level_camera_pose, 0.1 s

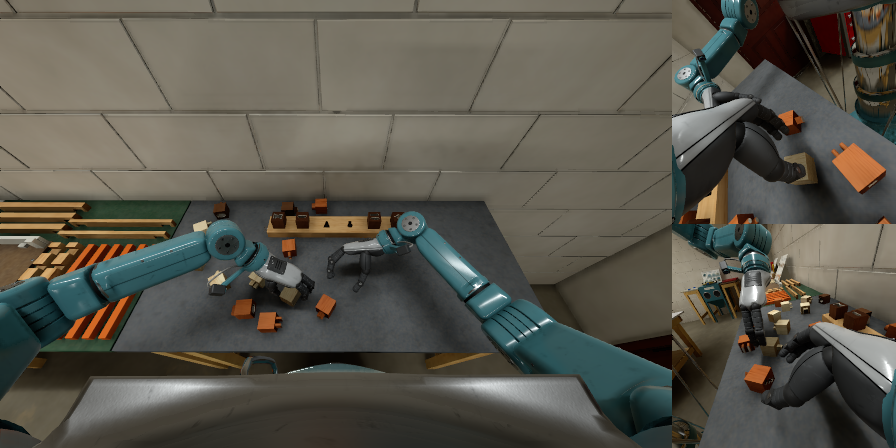R 20 557 241, -38 64 -66, -87 0 50, 59, tips 15 10 125, 21 84 125, 4 84 125. L -116 564 208, 0 100 -8, -100 1 7, 54, tips 15 -12 125, 21 -81 126, 4 -81 125. Base. Camera 642, 0 79 61, 100 0 0
R505639310462564434413500550059t500500500i500500500m500500500 L471641302500600492400501507054t500500500i500500500m500500500 B500500500

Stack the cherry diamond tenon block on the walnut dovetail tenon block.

R500644308462565434413500550059 L465640303501599489400500492059t500503500i500498500m500498500
